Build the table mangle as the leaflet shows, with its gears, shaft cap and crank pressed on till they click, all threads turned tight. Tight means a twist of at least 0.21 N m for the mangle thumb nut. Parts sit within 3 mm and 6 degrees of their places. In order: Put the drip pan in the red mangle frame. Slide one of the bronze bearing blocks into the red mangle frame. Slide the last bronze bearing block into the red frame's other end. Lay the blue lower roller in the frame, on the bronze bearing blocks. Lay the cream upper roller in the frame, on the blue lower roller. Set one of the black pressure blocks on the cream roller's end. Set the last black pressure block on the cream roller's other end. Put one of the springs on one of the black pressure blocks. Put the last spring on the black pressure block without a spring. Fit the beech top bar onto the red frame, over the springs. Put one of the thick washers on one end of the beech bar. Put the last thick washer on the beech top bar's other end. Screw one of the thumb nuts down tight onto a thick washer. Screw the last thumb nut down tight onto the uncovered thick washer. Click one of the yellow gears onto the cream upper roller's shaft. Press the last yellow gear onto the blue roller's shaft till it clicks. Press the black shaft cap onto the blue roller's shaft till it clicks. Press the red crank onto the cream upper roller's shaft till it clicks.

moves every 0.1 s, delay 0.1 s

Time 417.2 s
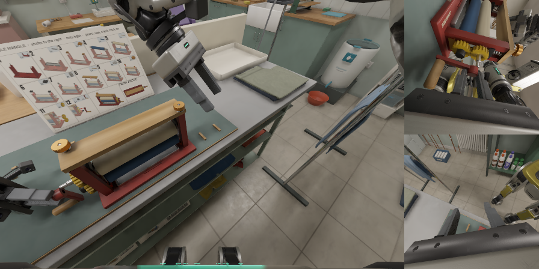C552 R509552314562576482471500404056e538495293 L423585270600502500502400501023e373526228 E500550

L504500503
L506500504
hold
L505500504
hold
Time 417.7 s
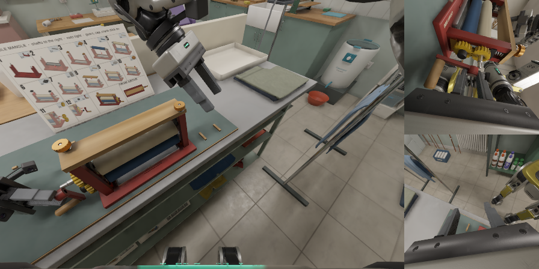C551 R509552315562576482471500404056e538495294 L424585271600502499502400501023e373527228 E500550

hold
L501503501
L499505499
L500505499
L502501500
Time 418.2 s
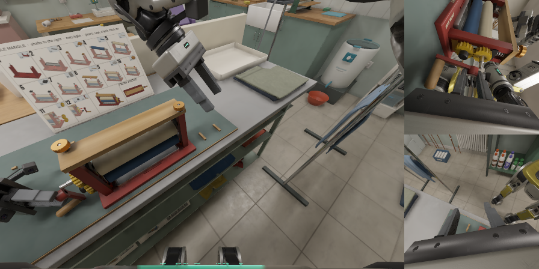C552 R509552314562576482471500404056e538495293 L424587270600502500502400501023e373527228 E500550

L503500502
L503500503
L502500502
hold
hold
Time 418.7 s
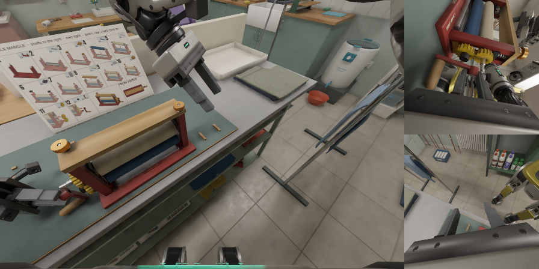C552 R509552314562576482471500404056e538495293 L425587271600502500502400501023e373528228 E500550

L503500502
L505500505
L507500506
L507500506
L508499508
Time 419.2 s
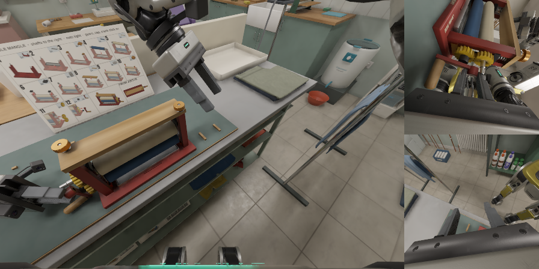C551 R509552315562576482471500404056e538495294 L427587273600502499502400501023e373529229 E500550

L508499509
L508499510
hold
hold
L502499504
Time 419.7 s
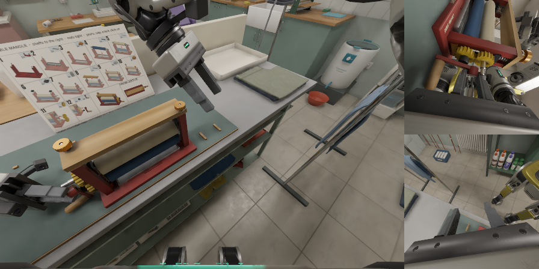C551 R509552315562576482471501404056e538495294 L428587273600502498502400501023e373529230 E500550

L496499500
L495499499
hold
hold
hold
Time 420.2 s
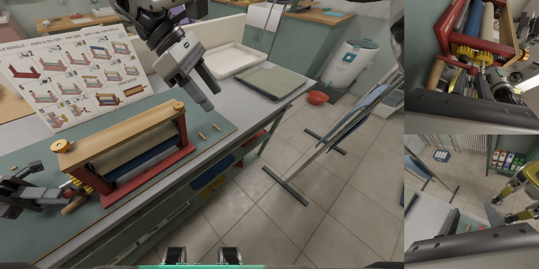C552 R509552314562576482471500404056e538495294 L426587272600502500502400500023e373528229 E500550

R500500500 L496500497
R500500500 L494500495
L495500496
hold
hold
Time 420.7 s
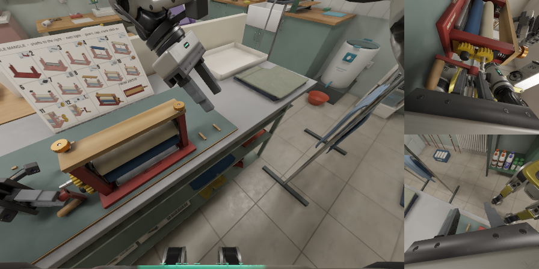C552 R509552314562576482471500404056e538495293 L424587271600502500502400501023e373528229 E500550

hold
L504500503
L508499506
L509499507
L508500507
L509500508
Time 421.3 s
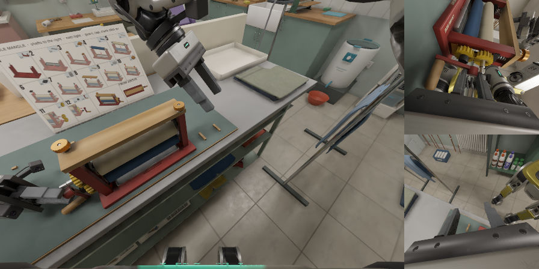C551 R509552315562576482471500404056e538495294 L427587273600502499502400501023e373529229 E500550

L509499511
L509499511
hold
hold
L506499508
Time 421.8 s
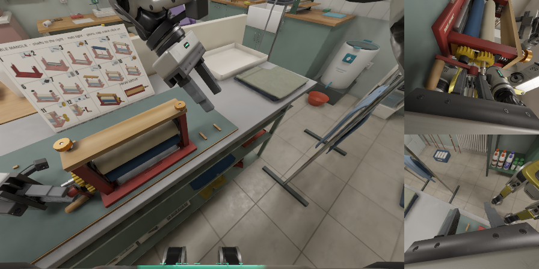C551 R509552315562576482471501404056e538495294 L428587273600502498502400501023e373529230 E500550

L502499505
L499499502
L496499500
L496499500
hold
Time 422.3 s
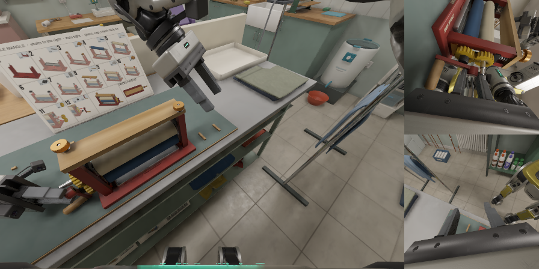C552 R509552315562576482471500404056e538495294 L427587272600502499502400500023e373528229 E500550

L499500500
L499500500
hold
L497500497
L494500495
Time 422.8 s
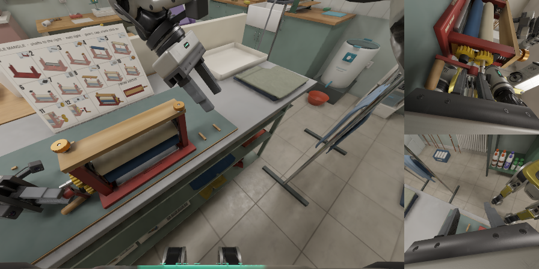C552 R509552315562576482471500404056e538495293 L426587272600502500502400500023e373528229 E500550

L495499496
hold
hold
L500500500
hold
L503500502
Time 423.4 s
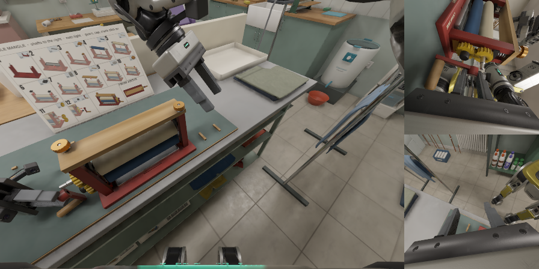C552 R509552315562576482471500404056e538495293 L424587271600502500502400501023e373527228 E500550

L506500505
L507500506
L506500506
L507500505
L508499508
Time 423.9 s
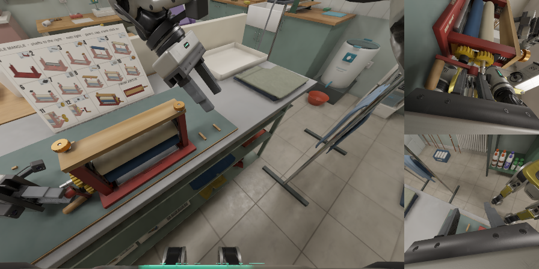C551 R509552315562576482471500404056e538495294 L427587273600502499502400500023e373529229 E500550

L508499510
L510499512
L511499512
hold
hold
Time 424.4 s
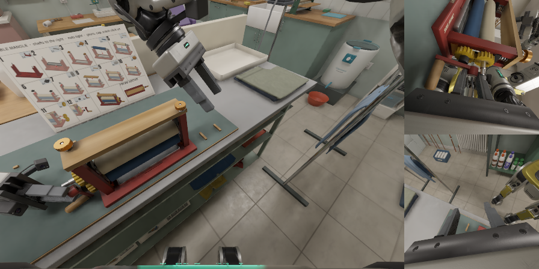C551 R509552315562576482471501404056e538495294 L428587274600503498503400501023e373529230 E500550

hold
L507499509
L503499506
L499499503
L496499501
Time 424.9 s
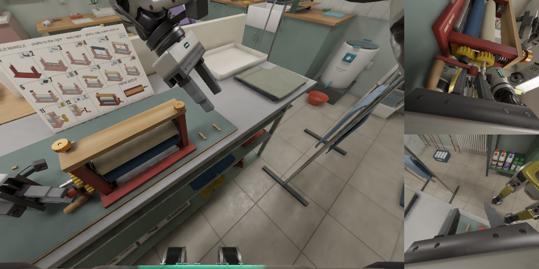C551 R509552315562576482471500404056e538495294 L428587273600503498503400501023e373529229 E500550

L496499500
L497499500
R499500500
hold
R500500500 L499500499
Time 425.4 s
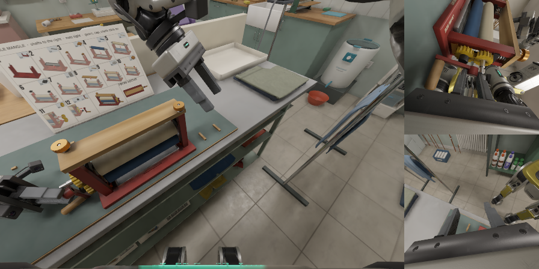C552 R508552314562576482471500404056e538495293 L426587272600502500502400500023e373528229 E500550

R501500500 L494500496
L489500491
L487498490498502499500
L488496492495505497500
L492494497492507495500
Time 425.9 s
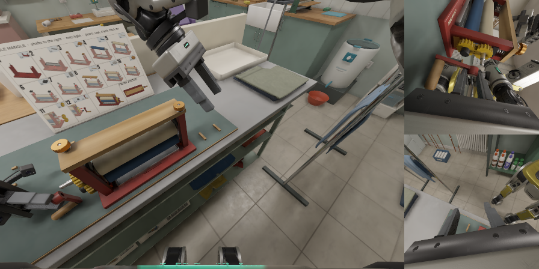C551 R509552314562576482471500404056e538495294 L422586269600501498501400503023e373527228 E500550

L496492501490509494500
L498491503490510494500
L499491503491509494500
L499494501494505496500
L500498500
